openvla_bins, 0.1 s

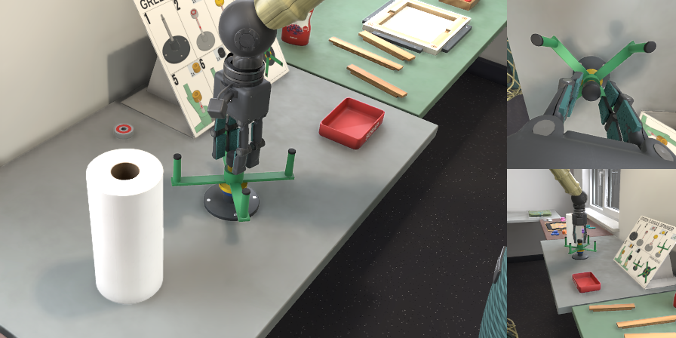R -30 -27 1117, -9 79 61, -67 -50 54, 40. Camera 779, 9 -78 -62

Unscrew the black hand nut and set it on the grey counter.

128 128 128 128 128 128 52
